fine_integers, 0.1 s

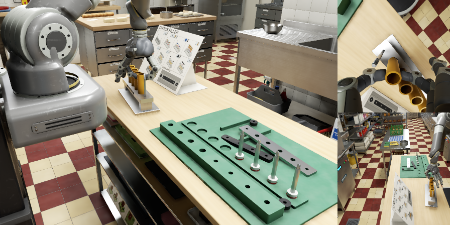R 469 408 973, -1 2 -100, -66 75 2, 26, tips 0 -27 157, 30 95 177, 0 23 159, -30 98 176. Base. Camera -19 -650 1375, 46 78 -44, 86 -51 0
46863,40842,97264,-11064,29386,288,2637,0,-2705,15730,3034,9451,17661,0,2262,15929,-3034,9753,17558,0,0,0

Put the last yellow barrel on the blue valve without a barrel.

46957,40812,96745,-11058,29382,291,1149,0,-1606,15280,3034,9442,17668,0,430,15063,-3034,9717,17575,-1,-3,5
